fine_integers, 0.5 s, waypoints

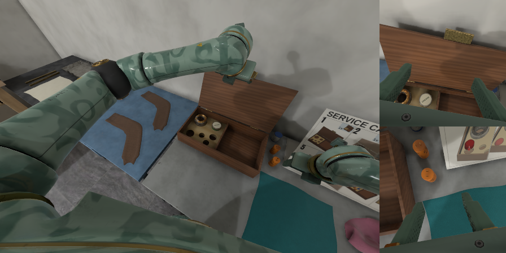R 398 -314 145, 37 -12 -92, -27 -96 1, 58. L 597 -34 355, 73 -21 -65, -28 -96 -1, 93. Base. Head 14 52. Camera 132 19 610, 60 16 -78, 25 -97 0
39797,-31369,14526,29866,-4102,5972,5787,59744,-3352,35469,27321,-4033,12598,9328,0,0,0,2526,8991

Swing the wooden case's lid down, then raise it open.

39803,-31370,14540,29874,-4100,5979,5787,62589,-7544,37467,26620,-3710,13871,9328,-1,0,0,2526,8976
